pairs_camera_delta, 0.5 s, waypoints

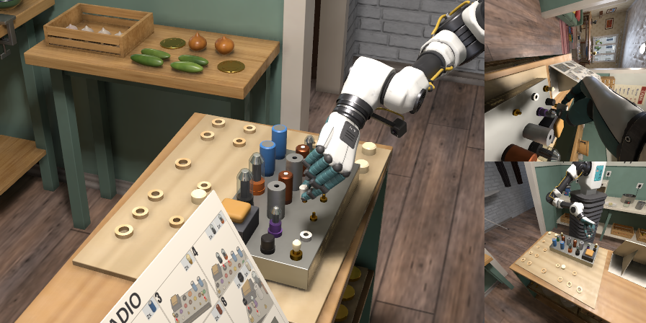R 112 49 1278, -66 67 35, 6 51 -86, 4, tips 17 34 125, 15 59 126, 7 45 63, -10 43 56, -22 42 51. Base. Camera 882, 0 -85 -53

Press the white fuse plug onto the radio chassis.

position x=-10 y=-38 z=+11 rotation rx=+0.7 ry=+9.1 rz=+6.1 grip=-4 thumb thumb_x=+0 thumb_y=+13 thumb_z=-4 index index_x=+3 index_y=-13 index_z=-4 middle middle_x=+0 middle_y=-1 middle_z=+1 ring ring_x=+0 ring_y=-1 ring_z=+0 little little_x=+0 little_y=+0 little_z=+0 | base forward=+0 left=+0 turn_left=+0.0
